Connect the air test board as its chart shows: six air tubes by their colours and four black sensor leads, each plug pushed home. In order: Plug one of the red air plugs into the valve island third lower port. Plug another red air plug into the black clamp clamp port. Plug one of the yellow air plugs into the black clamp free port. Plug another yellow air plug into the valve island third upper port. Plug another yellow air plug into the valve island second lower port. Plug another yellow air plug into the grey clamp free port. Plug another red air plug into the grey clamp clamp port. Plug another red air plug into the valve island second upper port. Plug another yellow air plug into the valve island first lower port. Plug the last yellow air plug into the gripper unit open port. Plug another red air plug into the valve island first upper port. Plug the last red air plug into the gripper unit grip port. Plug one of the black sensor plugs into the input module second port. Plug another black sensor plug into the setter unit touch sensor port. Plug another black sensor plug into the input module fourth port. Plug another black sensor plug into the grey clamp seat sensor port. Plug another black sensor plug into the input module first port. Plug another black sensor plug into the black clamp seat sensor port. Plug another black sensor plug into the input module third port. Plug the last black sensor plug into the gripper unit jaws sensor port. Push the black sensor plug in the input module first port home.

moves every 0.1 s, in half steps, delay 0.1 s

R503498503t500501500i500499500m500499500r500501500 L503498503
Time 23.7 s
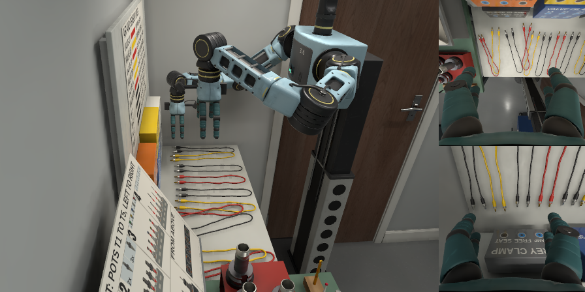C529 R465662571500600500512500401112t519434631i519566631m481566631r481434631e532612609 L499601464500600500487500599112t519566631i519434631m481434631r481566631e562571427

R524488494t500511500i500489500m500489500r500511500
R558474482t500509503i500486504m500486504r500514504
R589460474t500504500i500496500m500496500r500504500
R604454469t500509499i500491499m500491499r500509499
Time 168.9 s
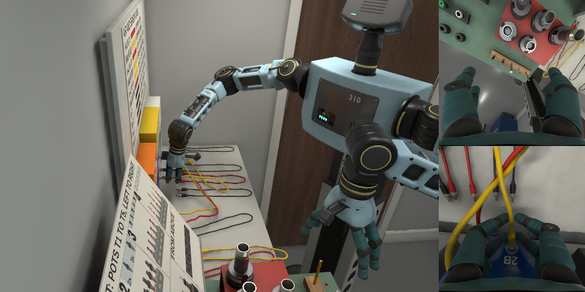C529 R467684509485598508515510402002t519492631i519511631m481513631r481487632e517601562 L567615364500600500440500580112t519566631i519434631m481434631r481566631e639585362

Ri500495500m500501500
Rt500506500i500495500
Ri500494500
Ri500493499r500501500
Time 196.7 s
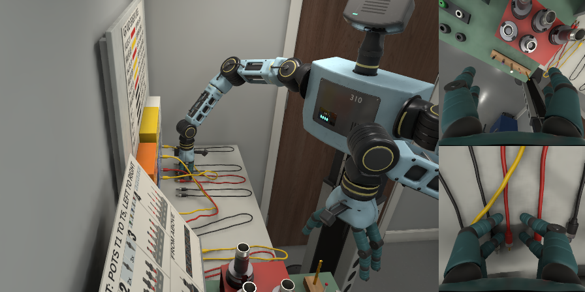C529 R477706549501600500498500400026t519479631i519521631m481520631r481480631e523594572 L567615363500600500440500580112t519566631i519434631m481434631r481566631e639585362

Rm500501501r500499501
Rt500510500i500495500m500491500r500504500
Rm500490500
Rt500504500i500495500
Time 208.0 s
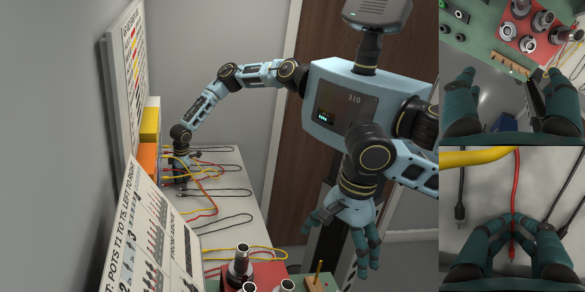C529 R472704536500600500540500408000t518494633i519510633m481509633r481492633e521599568 L566615364500600500440500580112t519566631i519434631m481434631r481566631e639585362

Rt500517492i500478488m500478488r500522488
Rt500517491i500475486m500476486r500525486
hold
hold
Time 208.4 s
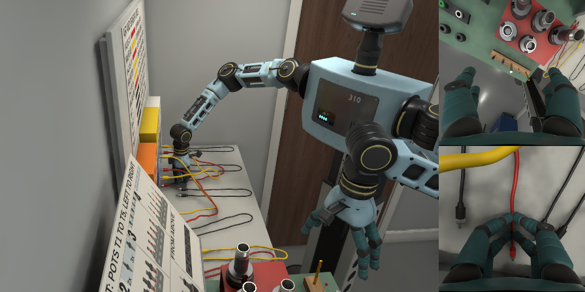C529 R472704535500600500540500408000t518495632i519509633m481508633r481492633e521599568 L567615364500600500440500580112t519566631i519434631m481434631r481566631e639585362

R523498510500508500500i500476487
R544498517500516500500
R557500523500522500500
R561500524498524499500
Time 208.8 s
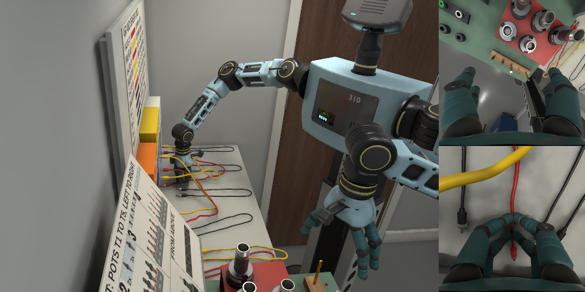C529 R475704537500600500537501407000t518495632i519509633m481508633r481492633e522597570 L567615364500600500440500580112t519566631i519434631m481434631r481566631e639585362

R561500524498524499500
R558500524498522499500m500477487r500524487
R541498517500516500500t500509494i500484491m500485491r500516491
Rt500495498i500500496m500500496r500500496
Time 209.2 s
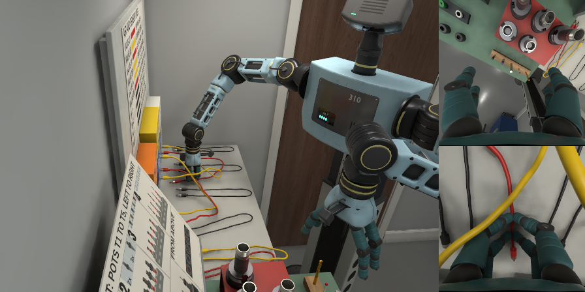C529 R486704541500600500522500402000t518495632i519509633m481508633r481492633e525591575 L567615364500600500440500580112t519566631i519434631m481434631r481566631e639585362

R509498502t500485499i500511498m500511498r500489498
Rt500484500i500513499m500513499r500486499
Rt500485500m500513500r500486500
Rt500490499m500507500r500493500
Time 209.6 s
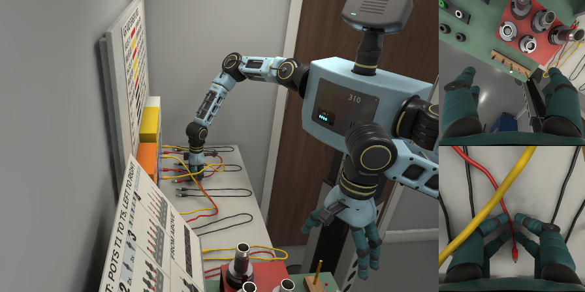C529 R487704542500600500520500402014t518484631i519515630m481515631r481486631e525591575 L567615364500600500440500580112t519566631i519434631m481434631r481566631e639585362

Ri500502500m500502500r500498500
hold
Rt500503501r500501500
R500496500t500505501
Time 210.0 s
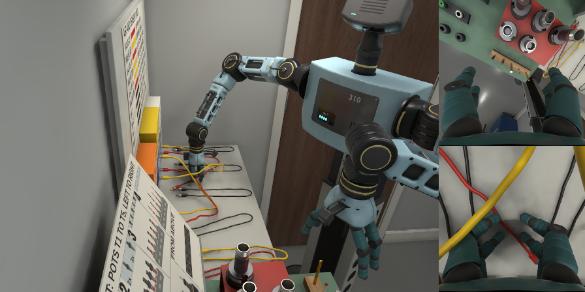C529 R487704542500600500520500402030t518474630i519521631m481521631r481479631e525591575 L567615364500600500440500580112t519566631i519434631m481434631r481566631e639585362

R494484500
R487468499
R474460493
R462460488
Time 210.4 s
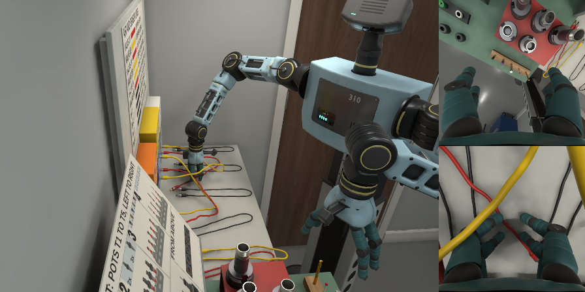C529 R486701542500600500519500402025t518479631i519521631m481521631r481479631e525589576 L567615364500600500440500580112t519566631i519434631m481434631r481566631e639585362

R449464485
R445468484
R461478487
hold
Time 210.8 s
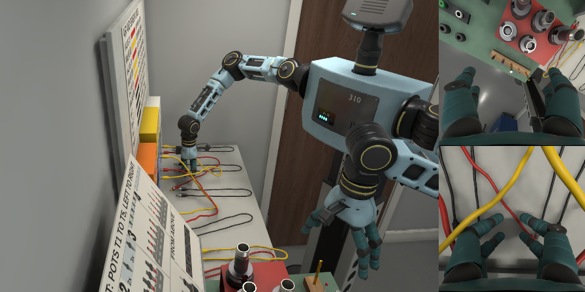C529 R478696540500600500519500402025t518479631i519521631m481521631r481479631e524590575 L567615364500600500440500580112t519566631i519434631m481434631r481566631e639585362

hold
hold
hold
hold
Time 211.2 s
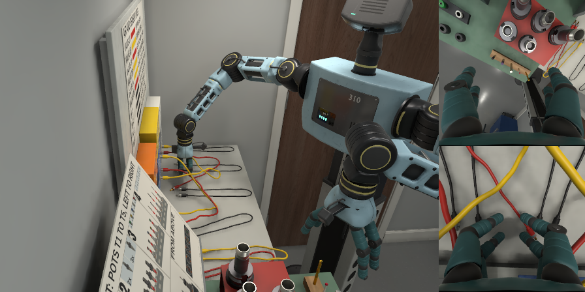C529 R476694539500600500520500402025t518479631i519521631m481521631r481479631e524591574 L567615364500600500440500580112t519566631i519434631m481434631r481566631e639585362

hold
hold
R504510493500468500500t500502500i500498500m500498500r500502500
R506522484500436500500t500503499i500496499m500496499r500504499
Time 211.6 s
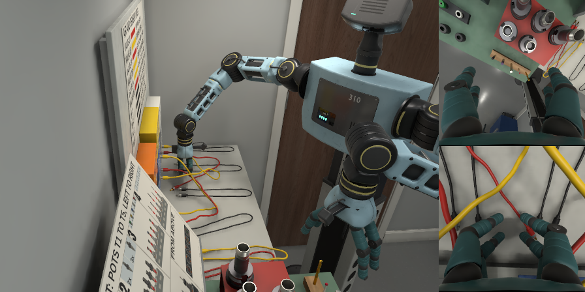C529 R476694539500600500520500402025t518479631i519521631m481521631r481479631e524591574 L567615364500600500440500580112t519566631i519434631m481434631r481566631e639585362

R506532478500414500500t500504500i500496500m500496500r500504500
R506536478500412500500t500504499i500494499m500494499r500506499
R506536484500434500500t500501501i500499501m500499501r500501501
R505536491499460502500t500504499i500494498m500494498r500506498
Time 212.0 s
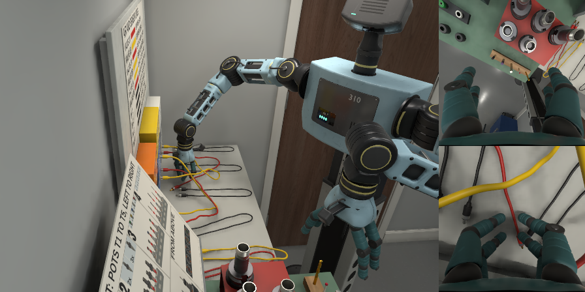C529 R476699536500600500558500419018t518483631i519517630m481517631r481483631e523595572 L567615364500600500440500580112t519566631i519434631m481434631r481566631e639585362

R503534497500482503500t500499501i500501501m500501501r500499501
R503530500t500499500
R503520500r500497501
R503510500500500500500t500505500i500496500m500496500r500504500
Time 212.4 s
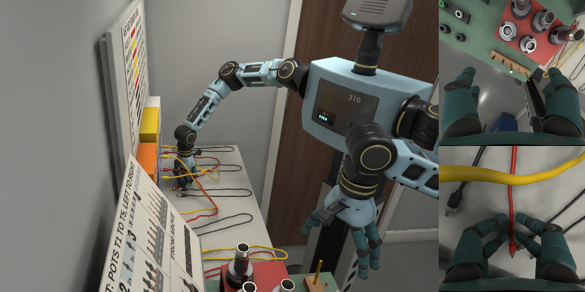C529 R477705535500600500572500431015t518484631i519515631m481515631r481485631e522599569 L567615364500600500440500580112t519566631i519434631m481434631r481566631e639585362

Rt500504500
Rm500496500
Rt500505500i500496500m500496500r500504500
Ri500496500m500496500r500504500
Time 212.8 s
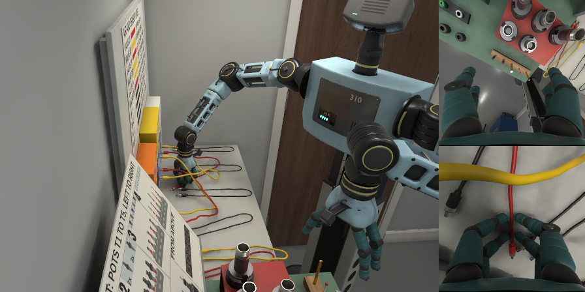C529 R476706535500600500572501431010t519485631i519512631m481513631r481488631e522599569 L567615364500600500440500580112t519566631i519434631m481434631r481566631e639585362

Rt500505500m500496500r500504500
Rt500505500i500496500m500496500r500504500
R506506500t500505500i500496500m500495500r500505500
R504502501t500505500i500496500
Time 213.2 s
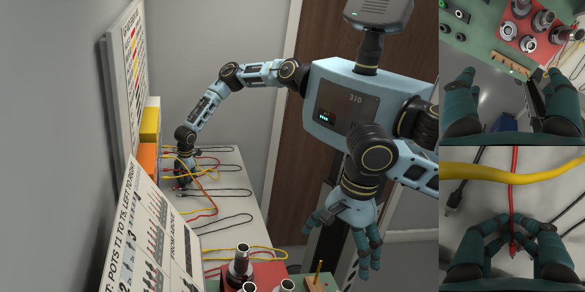C529 R476705535499600500572501431002t519490631i519508631m481510631r481490631e522599569 L567615364500600500440500580112t519566631i519434631m481434631r481566631e639585362

R503496500t500505500i500495500m500495500r500506500
R503494500t500506499m500493499r500507499
R503494500t500507499i500494499r500505499
Rt500508499i500493499m500497499r500503499
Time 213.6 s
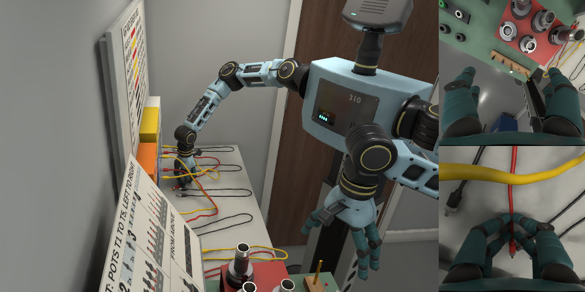C529 R476705534500600500572500431000t519492632i519508632m481510633r481491633e522598570 L567615364500600500440500580112t519566631i519434631m481434631r481566631e639585362

Rt500506497i500491496m500490496r500510496
Rt500511495i500483492m500482492r500518492
Rt500516491i500475486m500475487r500525487
Ri500475486m500474486r500526486
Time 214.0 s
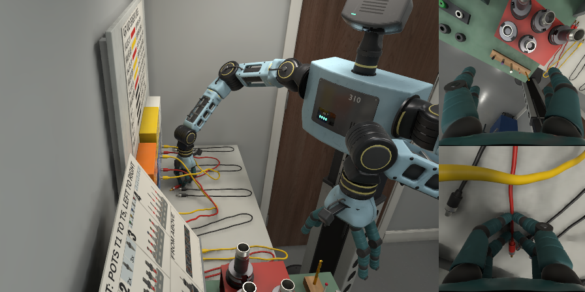C529 R477705534500600500572500431000t519494632i519507633m481509633r481492633e522598570 L567615364500600500440500580112t519566631i519434631m481434631r481566631e639585362

hold
R503498503
R508498512500498500500
R513498527500496500500
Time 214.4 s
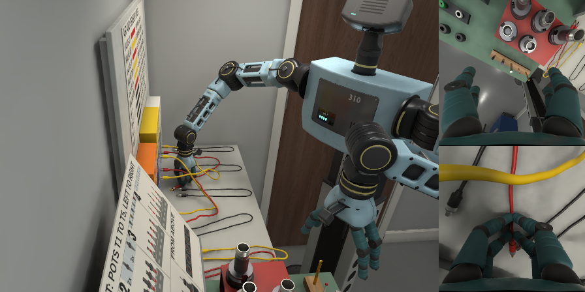C529 R477705535500600500572500431000t519494632i519506633m481509633r481492633e522598570 L567615364500600500440500580112t519566631i519434631m481434631r481566631e639585362

R518498540500494500500
R520498544500494500500
R520500544500494500500
R520500544500494500500
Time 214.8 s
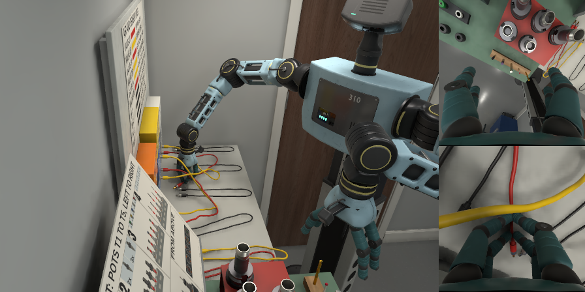C529 R479705540500600500574500433000t519494632i519506633m481509633r481492633e523595572 L567615364500600500440500580112t519566631i519434631m481434631r481566631e639585362

R515500532
hold
R505498507
hold
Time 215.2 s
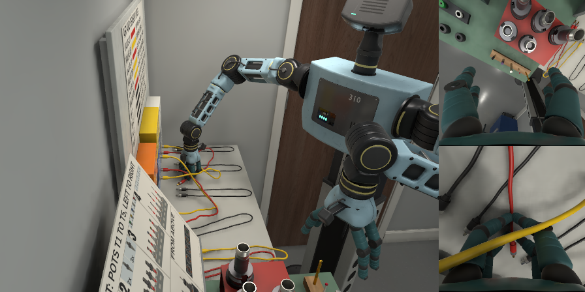C529 R481705546500600500576500435000t519494632i519506633m481509633r481492633e525593574 L567615364500600500440500580112t519566631i519434631m481434631r481566631e639585362

hold
hold
R503502500t500515492i500478487m500476487r500524487
R503504500t500509495i500486492m500484492r500516492
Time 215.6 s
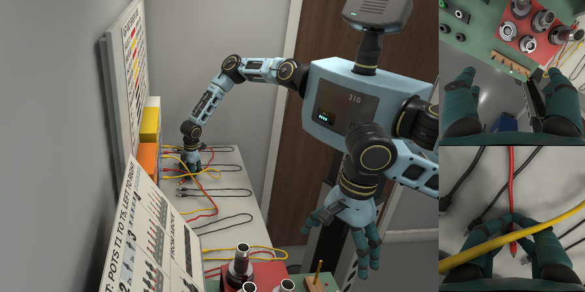C529 R481705546500600500576500435000t519494632i519506633m481509633r481492633e525593574 L567615364500600500440500580112t519566631i519434631m481434631r481566631e639585362

Rt500493498i500504497m500502497r500497497
Rt500487499i500512498m500509498r500490498
Rt500486500i500513499m500510498r500488498
Rm500510499
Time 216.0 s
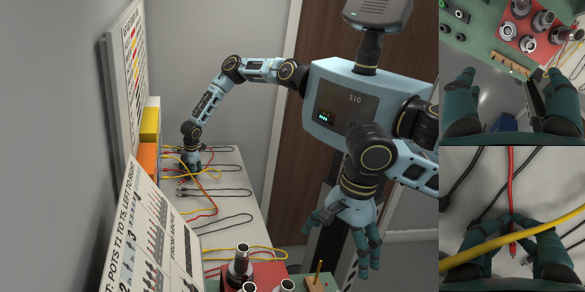C529 R481705546500600500576500435009t519487631i519512630m481513631r481488631e525593574 L567615364500600500440500580112t519566631i519434631m481434631r481566631e639585362

Rt500497500i500505500m500504500r500495500
R501498498t500499500i500502500m500502500
R494498489501498498500
R484498478505496497500
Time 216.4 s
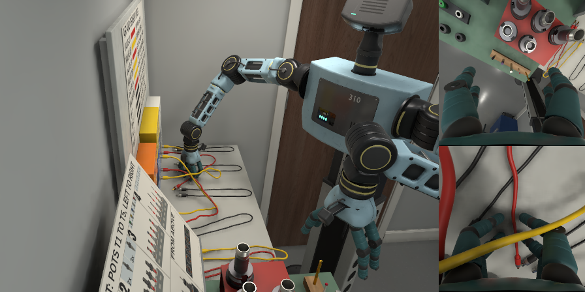C529 R481705546500600500576500435023t519480631i519519631m481519631r481481631e524594574 L567615364500600500440500580112t519566631i519434631m481434631r481566631e639585362

R480500469
R478500467
R486498477500498500500
hold
